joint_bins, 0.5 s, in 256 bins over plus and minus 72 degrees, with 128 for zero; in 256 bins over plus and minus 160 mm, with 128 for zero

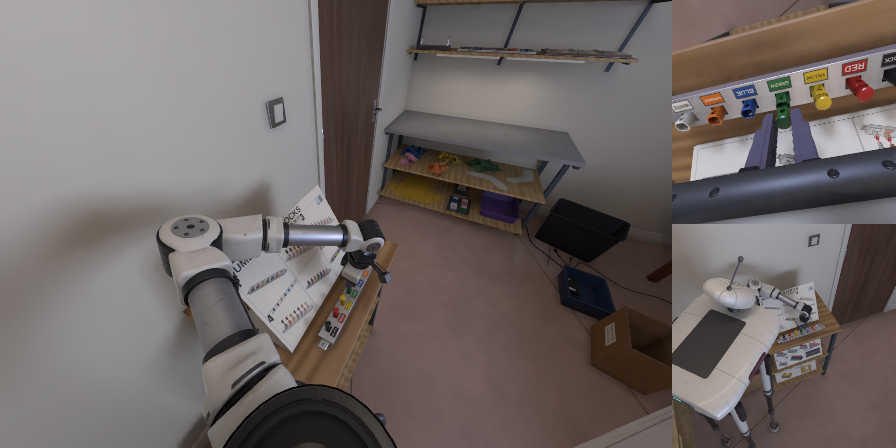R joints -30 96 105 119 99 81 42, 637 -169 74, 12 12 -98, -73 68 -1, 17. Torso joints 682. Base. Camera 251 -21 681, 72 -19 -66, -25 -97 0

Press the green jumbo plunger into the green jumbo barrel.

128 127 130 128 130 127 128 0 128 128 128 128
